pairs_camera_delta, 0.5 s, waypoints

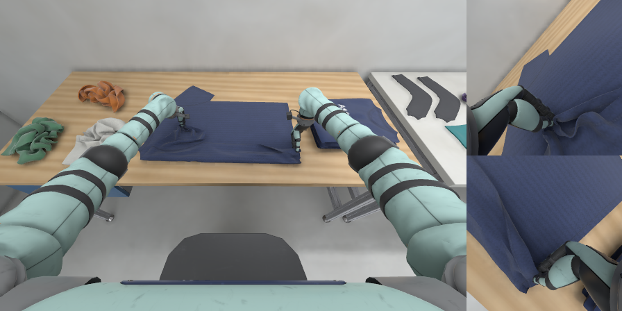R 260 -25 706, 0 100 9, 0 -9 100, 0, tips 12 30 105, 18 40 105, 4 42 106. L -236 -149 799, 0 60 80, 0 80 -60, 0, tips 11 -33 105, 18 -39 105, 3 -41 105. Base. Head 0 53. Camera 1414, 0 -55 -84

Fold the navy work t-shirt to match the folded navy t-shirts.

R: position x=+0 y=-1 z=+1 grip=+30 thumb thumb_x=+0 thumb_y=-11 thumb_z=+0 index index_x=+0 index_y=+20 index_z=+1 middle middle_x=+0 middle_y=+18 middle_z=-1 | L: position x=+0 y=+0 z=+0 grip=+34 thumb thumb_x=+2 thumb_y=+17 thumb_z=+0 index index_x=-1 index_y=-23 index_z=+0 middle middle_x=+0 middle_y=-22 middle_z=+0 | base forward=+0 left=+0 turn_left=+0.0
